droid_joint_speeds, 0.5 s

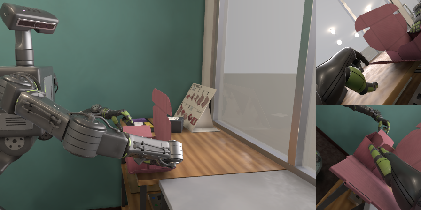R joints 70 46 -90 71 143 -66 -99, 473 -168 5, -4 34 -94, -18 92 35, 28, tips 55 104 74, 27 141 98, 4 153 102, -18 145 97, -40 123 85. L joints -12 28 23 116 97 -52 -58, 432 273 85, 57 -45 -68, -53 43 -73, 33, tips 15 -13 124, 15 -80 125, 7 -44 74, -10 -40 66, -22 -39 60. Torso joints 351. Base. Camera 303 -1100 444, 20 96 -17, 98 -20 2

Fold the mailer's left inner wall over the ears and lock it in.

[0.00, 0.00, 0.00, 0.00, 0.00, 0.00, 0.00, 0.70, 0.005, -0.002, 0.001, -0.001, 0.005, -0.002, 0.000, 0.000, 0.000, 0.000, 0.000, 0.000, 0.002, 0.000, 0.000, 0.15, -0.01, -0.16, -0.23, 0.08, -0.11, -0.22, 0.65, 0.000, 0.000, 0.000, 0.000, 0.000, 0.000, 0.000, 0.000, 0.000, 0.000, 0.000, 0.000, 0.000, 0.000, 0.000, 0.000, 0.000, 0.000, 0.000]
